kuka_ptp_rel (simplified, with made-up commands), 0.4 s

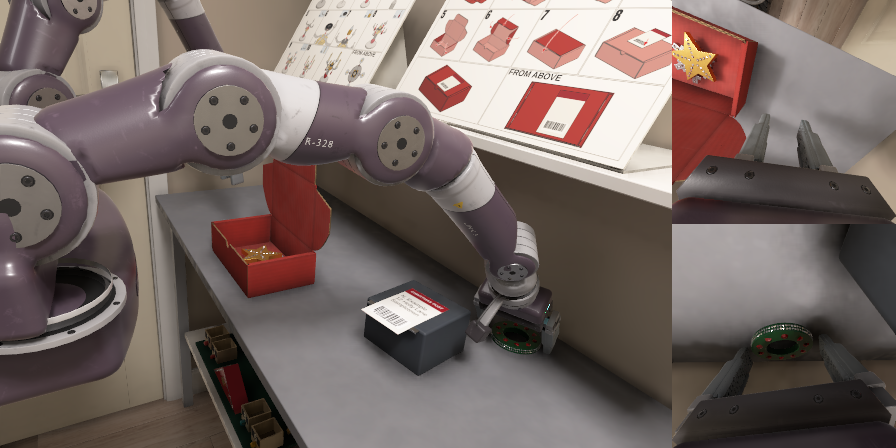R joints 6 70 16 47 43 20 -63, 709 -201 19, 53 18 -83, -34 94 -1, 94. L joints 32 25 22 97 6 29 -27, 428 400 139, 13 2 -99, -16 99 0, 40. Torso joints 660. Base. Camera 87 -606 454, 49 79 -37, 86 -51 7

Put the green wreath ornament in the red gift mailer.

R: PTP_REL {A1 0.05, A2 0.14, A3 -0.16, A4 -0.08, A5 -0.14, A6 0.14, A7 0.14}
R: GRIP(90.3)
L: PTP_REL {A1 -0.06, A2 0.03, A3 -0.03, A4 -0.04, A5 -0.06, A6 0.04, A7 0.11}
